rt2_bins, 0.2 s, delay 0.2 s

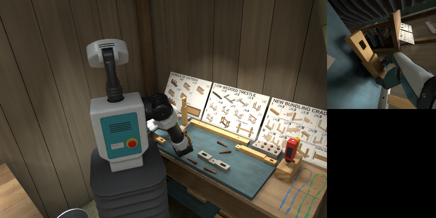R 435 -184 65, 49 29 -82, -51 86 0, 26, tips 15 25 124, 24 66 125, 7 66 125, -9 41 57, -21 41 52. Base. Camera -913 -9 960, 87 -18 -47, -24 -97 -7

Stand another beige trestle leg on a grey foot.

0 124 126 172 146 146 97 226 128 128 128 128 128 128 128 128 128 128 129 127 128 128 128 128 128 128
